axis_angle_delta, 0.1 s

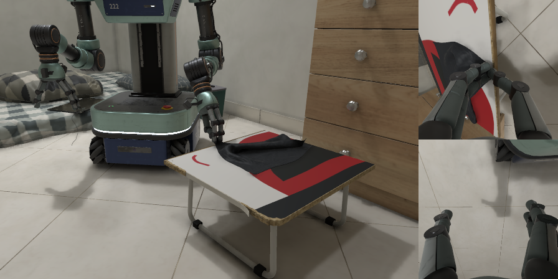R 328 -238 297, 0 0 -100, 0 100 0, 126, tips 0 -75 146, 12 74 147, -12 74 147. L 420 341 232, 45 32 -84, -67 -50 -55, 0, tips 0 7 147, 12 -4 149, -12 -4 148. Camera 1352 424 559, -94 -10 -34, -11 99 0

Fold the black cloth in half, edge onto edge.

right position: 0.0 0.0 0.0; rotation: 0.22 -0.98 0.05 0.1
left position: 0.0 0.0 0.0; thumb: 0.0 -2.4 -1.5; index: 0.0 2.1 -1.2; middle: 0.0 1.9 -1.1
